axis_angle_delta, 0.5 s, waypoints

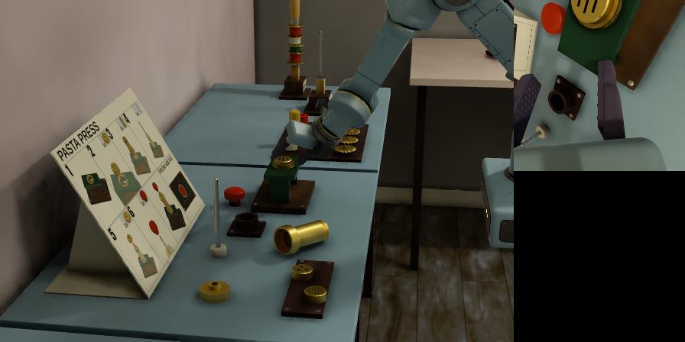R 575 68 117, 60 -31 -74, -75 -54 -38, 55. Camera 341 1790 727, 18 -92 -34, -98 -18 -2

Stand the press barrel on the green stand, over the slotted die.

position: -3.6 9.4 -2.0; rotation: 0.86 0.08 -0.50 41.0; gripper: 6.6
